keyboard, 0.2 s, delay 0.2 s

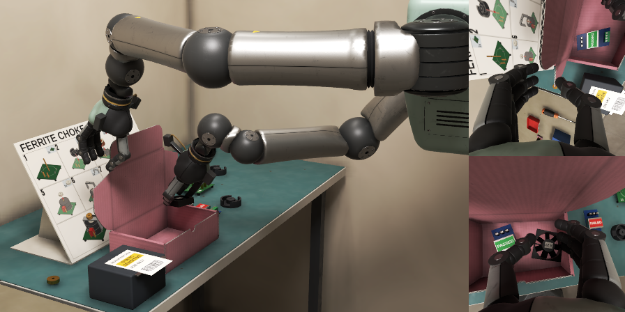R -143 570 1608, -43 79 44, 50 -20 84, 34, tips 0 -27 144, 23 21 146, 0 24 146, -23 31 147. L -287 443 1479, -29 91 29, 82 40 -41, 28, tips 0 23 145, 23 -22 147, 0 -22 147, -23 -22 147. Base. Camera 1530, 0 28 96, 100 0 0

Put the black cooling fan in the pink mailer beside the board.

R> x15 middle 0 2 0 L> x1
